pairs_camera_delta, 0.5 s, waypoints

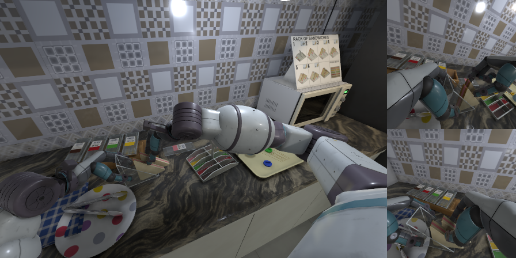R -166 99 585, -42 83 37, -34 -52 78, 15, tips 22 32 153, 23 80 154, 9 56 79. L -238 148 562, 70 38 61, 39 52 -76, 51, tips 21 -22 153, 30 -94 155, 6 -93 155. Base. Head -34 35. Camera 595, 0 -82 -57

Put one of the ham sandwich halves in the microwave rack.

R: position x=+0 y=+0 z=+0 rotation rx=+0.2 ry=+0.0 rz=+0.1 grip=-15 thumb thumb_x=+0 thumb_y=+5 thumb_z=-1 index index_x=+0 index_y=-3 index_z=-1 middle middle_x=+0 middle_y=+0 middle_z=+0 | L: position x=+0 y=+0 z=+0 rotation rx=+0.0 ry=+0.2 rz=+0.0 grip=-15 thumb thumb_x=+4 thumb_y=-39 thumb_z=-10 index index_x=+0 index_y=+26 index_z=-6 middle middle_x=+0 middle_y=+14 middle_z=-3 | base forward=+0 left=+0 turn_left=+0.0
